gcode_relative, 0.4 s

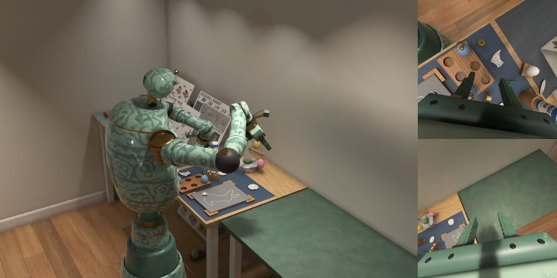R 486 -254 469, 61 -1 -80, -2 -100 -1, 46. L 317 303 147, -27 27 -92, 55 83 9, 54. Base. Camera -286 -1935 1368, 26 86 -43, 96 -29 0

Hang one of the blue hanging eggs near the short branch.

T2 G91 G1 X-43.1 Y-39.8 Z-18.3 A3.3 B8.3 C-12.7 S54.0
